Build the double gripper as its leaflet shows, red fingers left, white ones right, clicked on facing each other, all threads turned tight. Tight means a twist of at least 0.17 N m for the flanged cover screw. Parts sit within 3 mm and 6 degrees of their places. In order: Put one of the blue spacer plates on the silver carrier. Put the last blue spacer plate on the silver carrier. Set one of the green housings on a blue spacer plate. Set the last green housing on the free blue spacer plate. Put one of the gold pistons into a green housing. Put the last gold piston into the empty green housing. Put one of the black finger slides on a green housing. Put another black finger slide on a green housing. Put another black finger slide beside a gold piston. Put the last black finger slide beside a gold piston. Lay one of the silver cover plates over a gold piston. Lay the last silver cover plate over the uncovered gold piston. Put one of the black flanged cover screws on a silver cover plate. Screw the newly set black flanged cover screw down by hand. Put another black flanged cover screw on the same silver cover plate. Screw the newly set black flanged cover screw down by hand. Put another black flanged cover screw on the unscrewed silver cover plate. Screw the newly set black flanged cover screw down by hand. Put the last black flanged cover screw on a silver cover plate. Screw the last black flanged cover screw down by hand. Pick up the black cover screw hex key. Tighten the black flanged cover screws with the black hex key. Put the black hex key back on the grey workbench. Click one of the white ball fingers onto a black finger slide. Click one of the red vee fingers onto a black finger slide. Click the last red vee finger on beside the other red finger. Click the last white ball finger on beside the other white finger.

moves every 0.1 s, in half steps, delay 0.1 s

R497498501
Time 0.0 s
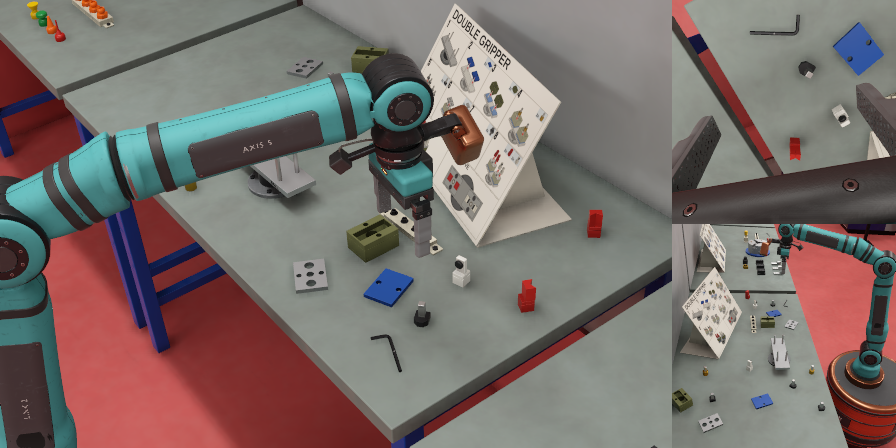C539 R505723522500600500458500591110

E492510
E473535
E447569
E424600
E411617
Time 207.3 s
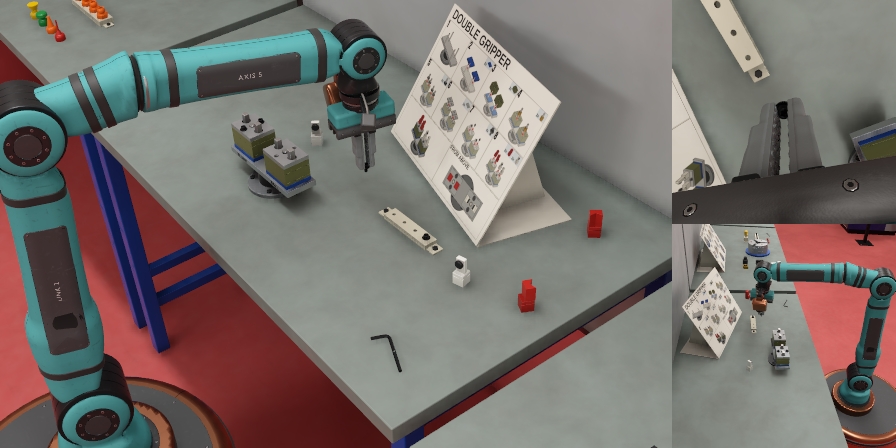C539 R490750606500600500410500455008

R415478558500376500500
R416482559502376501500
R415488560501376502500
R415494561501376502500
R415500561500376500500
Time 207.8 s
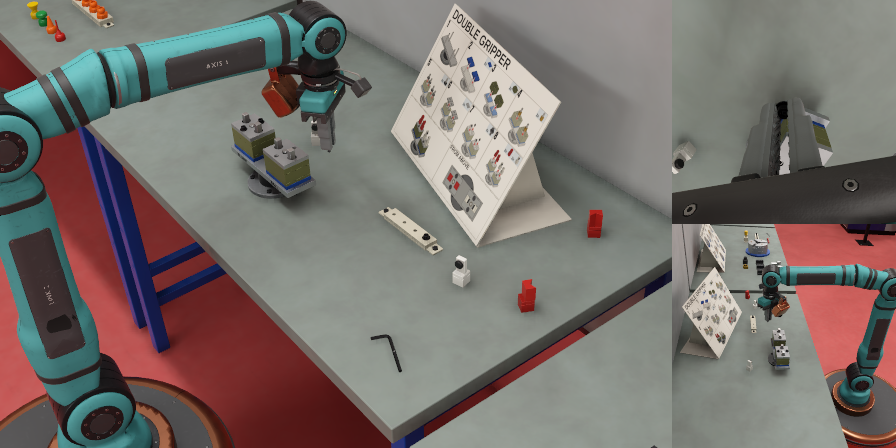C539 R473747618500600500476500403008

R416504558500382500500
R427510549500408500500
R444516538500438502500
R465514522
hold
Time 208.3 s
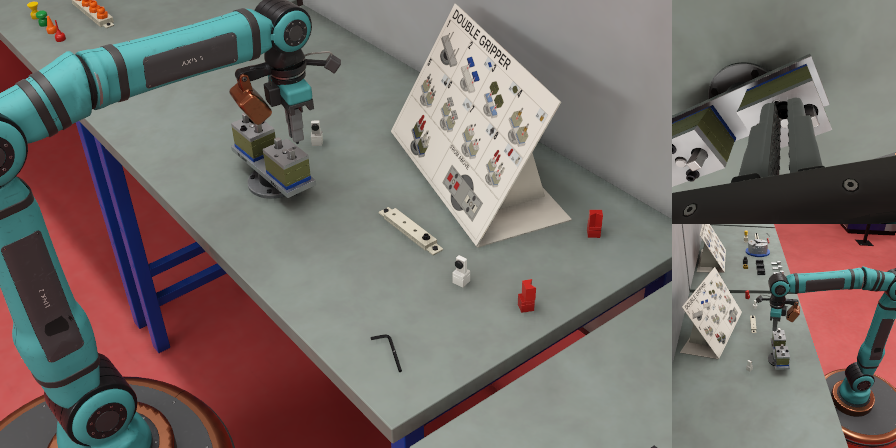C539 R459749629500600500542500409008

R492502503500496500500
hold
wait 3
R499498497
R500498496
hold
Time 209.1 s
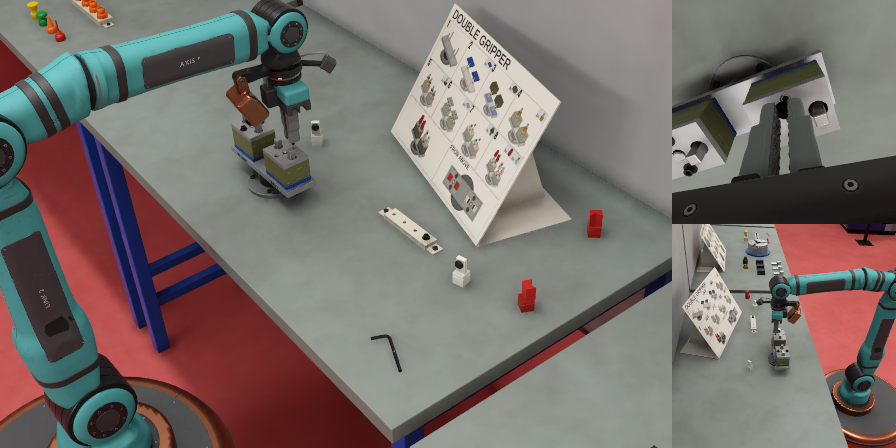C539 R457750630500600500545500411008

hold
hold
hold
R500506500
R500512500
R500518500
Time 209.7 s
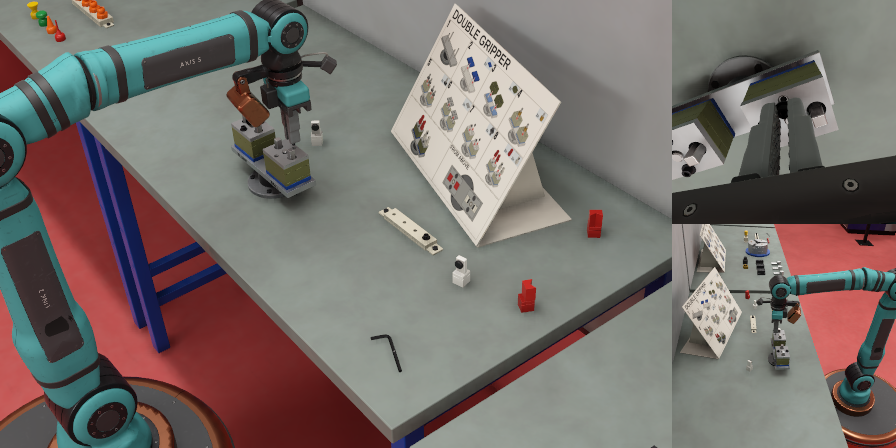C539 R457750630500600500545500411008

R498518499
hold
hold
hold
hold
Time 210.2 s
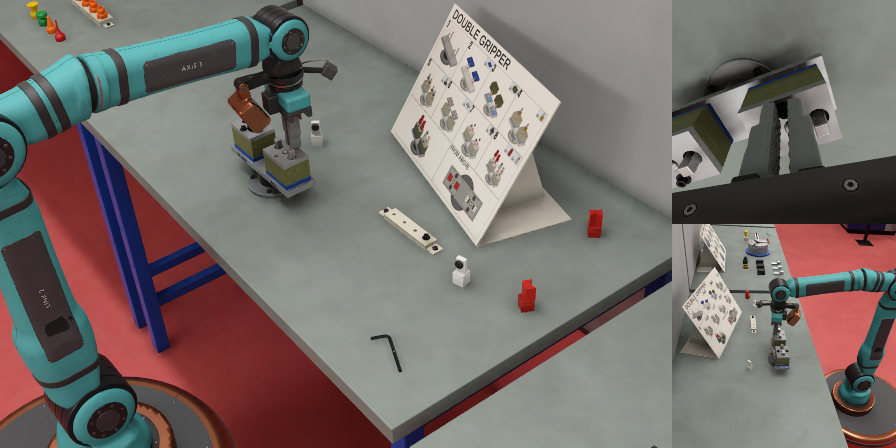C539 R457753630500600500545500411008

R498500499500544500500
R500500500500590500500
R500500500500628500500
R500500500502640501500
R500500500502644498500
R500500498502646498500
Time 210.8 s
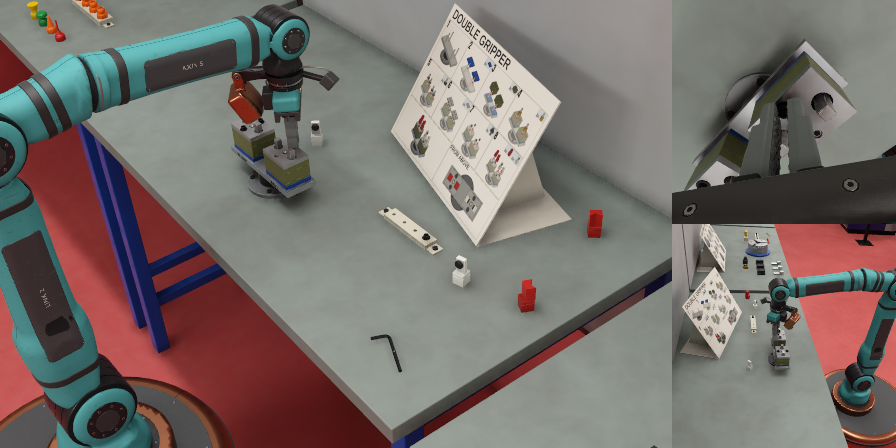C539 R457753630500600499490499400008

R499500498502646499500
R499500498502646499500
R499500498500646500500
R498500499500646500500
R498500499500644500500
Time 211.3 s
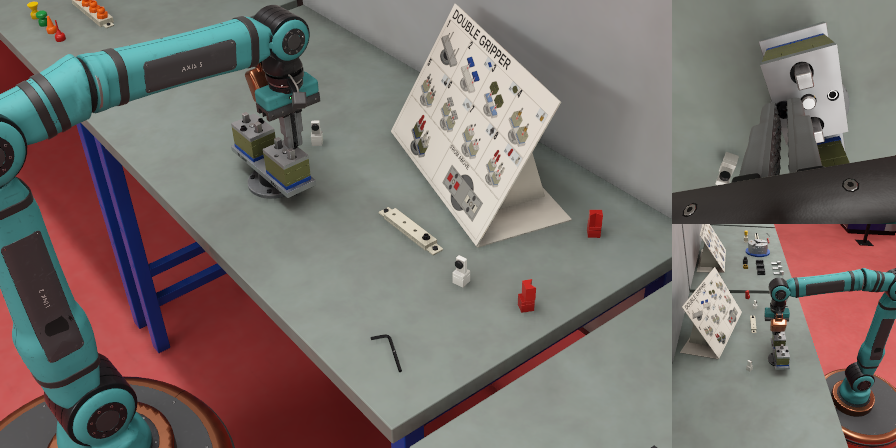C539 R457753630500600500411500455008

R499500498501644498500
R500500498500644498500
R500500498500646498500
R499500498500646500500
R499500498500646500500
